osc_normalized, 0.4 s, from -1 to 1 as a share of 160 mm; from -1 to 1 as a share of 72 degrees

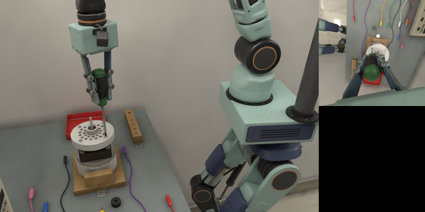R 488 143 293, 0 2 -100, 81 58 1, 26. Base. Camera 385 810 642, -6 -86 -51, -100 7 0

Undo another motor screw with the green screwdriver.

[-0.002, -0.013, 0.000, 0.000, -0.003, 0.645, 1.00, 0.000, 0.000, 0.000]
